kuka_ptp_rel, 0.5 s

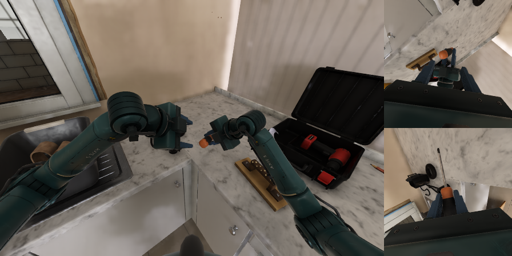R joints 38 17 -27 106 -142 86 91, 553 -72 164, 54 44 -72, -55 -46 -69, 28. L joints 59 27 -48 126 -130 87 154, 455 12 264, 55 -51 -66, 77 1 64, 62. Torso joints 493. Base. Head 0 35. Camera 117 0 528, 81 0 -58, 0 -100 0

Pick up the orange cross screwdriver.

R: PTP_REL {A1 -5.49, A2 -6.70, A3 4.54, A4 8.84, A5 -6.73, A6 4.66, A7 24.64}
R: GRIP(0.4)
L: PTP_REL {A1 0.04, A2 -0.08, A3 -0.03, A4 -0.02, A5 -0.02, A6 0.05, A7 0.05}
